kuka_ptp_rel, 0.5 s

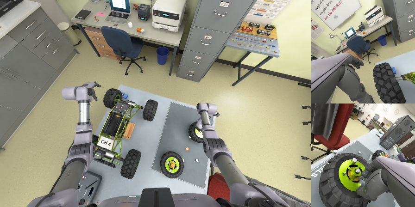R joints 20 13 47 20 -104 -170, 337 -389 857, 0 0 -100, -94 34 0, 14, tips 15 29 124, 21 59 126, 5 58 126, -11 40 66, -27 38 60. L joints 21 22 82 23 -67 -3, 592 424 1073, 0 0 -100, -100 0 0, 96, tips 15 12 123, 26 -105 124, 5 -106 125, -16 -106 122, -40 -102 103. Torso joints 686. Base. Camera 216 -2 1773, 36 -1 -93, -4 -100 0

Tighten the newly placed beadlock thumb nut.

R: PTP_REL {A1 -1.03, A2 3.69, A3 1.59, A4 12.66, A5 1.68, A6 14.84}
R: GRIP(0.0)
R: SET_thumb({thumb_x 1.9, thumb_y 25.8, thumb_z -8.9})
R: SET_index({index_x -1.1, index_y -12.9, index_z -5.1})
R: SET_middle({middle_x 0.0, middle_y -8.9, middle_z -5.9})
R: SET_ring({ring_x 0.0, ring_y 0.1, ring_z -5.3})
R: SET_little({little_x 0.1, little_y -0.1, little_z -2.4})
L: PTP_REL {A1 -0.12, A2 -0.03, A3 0.11, A4 -0.02, A5 -0.01, A6 0.05}
